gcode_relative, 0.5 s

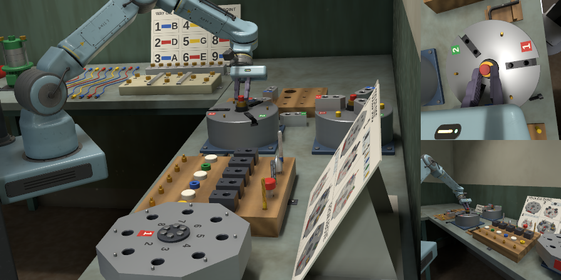R 588 -139 133, -42 -50 -76, -78 63 2, 17. Base. Camera -166 -1643 622, 37 86 -35, 90 -43 -9

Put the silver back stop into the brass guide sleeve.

G91 G1 X-0.1 Y-0.1 Z-1.9 A0.0 B0.0 C0.0 S31.5
